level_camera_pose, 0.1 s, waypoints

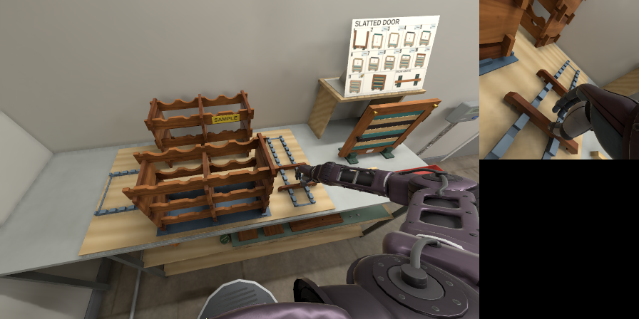R 270 648 432, 0 100 0, -18 0 98, 16, tips 13 25 104, 20 53 105, 5 54 105, -8 34 55, -18 33 50. Base. Head -15 49. Camera 1524, 0 76 65, 100 0 0
R568662358500600500482500598016t500500500i500500500m500500500r500500500l500500500 B500500500 E500500

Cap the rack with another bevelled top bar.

Rm500500499l501500500 B500499500 E496500
